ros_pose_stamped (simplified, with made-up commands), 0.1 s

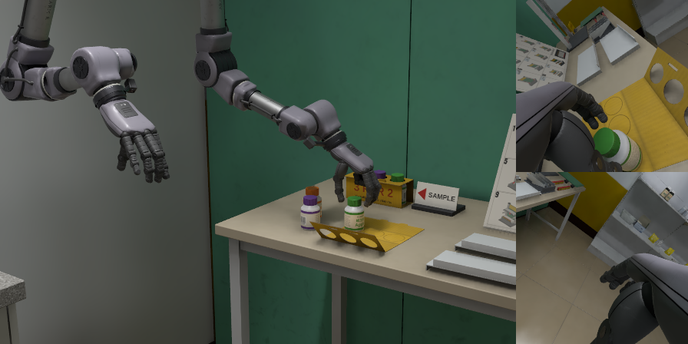R 330 -290 272, 0 0 -100, 100 0 0, 96, tips 15 -12 123, 26 105 124, 5 106 125, -16 106 122, -40 102 103. L 411 316 81, 0 0 -100, -97 -23 0, 55, tips 15 -12 124, 24 -82 125, 5 -82 126, -11 -40 65, -27 -38 59. Base. Camera 1527 -1287 676, -64 72 -26, 75 66 -2
right_pose: {position: {x: 0.3303, y: -0.2899, z: 0.2720}, orientation: {x: 0.707, y: 0.707, z: 0.001, w: 0.002}}
right_gripper: {position: 0.0960}
right_thumb: {thumb_x: 0.0150, thumb_y: -0.0121, thumb_z: 0.1230}
right_index: {index_x: 0.0259, index_y: 0.1055, index_z: 0.1244}
right_middle: {middle_x: 0.0050, middle_y: 0.1064, middle_z: 0.1253}
right_ring: {ring_x: -0.0161, ring_y: 0.1062, ring_z: 0.1217}
right_little: {little_x: -0.0397, little_y: 0.1021, little_z: 0.1032}
left_pose: {position: {x: 0.4110, y: 0.3165, z: 0.0809}, orientation: {x: 0.783, y: -0.621, z: -0.002, w: 0.000}}
left_gripper: {position: 0.0551}
left_thumb: {thumb_x: 0.0146, thumb_y: -0.0117, thumb_z: 0.1243}
left_index: {index_x: 0.0236, index_y: -0.0815, index_z: 0.1253}
left_middle: {middle_x: 0.0050, middle_y: -0.0820, middle_z: 0.1257}
left_ring: {ring_x: -0.0113, ring_y: -0.0401, ring_z: 0.0651}
left_little: {little_x: -0.0271, little_y: -0.0379, little_z: 0.0587}
base: {forward: 0.0000, left: 0.0000, turn_left: 0.000}

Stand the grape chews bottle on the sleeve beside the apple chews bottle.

right_pose: {position: {x: 0.3302, y: -0.2896, z: 0.2721}, orientation: {x: 0.707, y: 0.707, z: 0.001, w: 0.002}}
right_thumb: {thumb_x: 0.0150, thumb_y: -0.0120, thumb_z: 0.1231}
right_index: {index_x: 0.0259, index_y: 0.1054, index_z: 0.1244}
right_middle: {middle_x: 0.0050, middle_y: 0.1063, middle_z: 0.1253}
right_ring: {ring_x: -0.0161, ring_y: 0.1062, ring_z: 0.1218}
right_little: {little_x: -0.0397, little_y: 0.1020, little_z: 0.1032}
left_pose: {position: {x: 0.4110, y: 0.3165, z: 0.0859}, orientation: {x: 0.783, y: -0.621, z: -0.002, w: 0.000}}
left_thumb: {thumb_x: 0.0147, thumb_y: -0.0112, thumb_z: 0.1243}
left_index: {index_x: 0.0236, index_y: -0.0817, index_z: 0.1253}
left_middle: {middle_x: 0.0050, middle_y: -0.0822, middle_z: 0.1257}
left_ring: {ring_x: -0.0115, ring_y: -0.0401, ring_z: 0.0654}
left_little: {little_x: -0.0275, little_y: -0.0380, little_z: 0.0587}
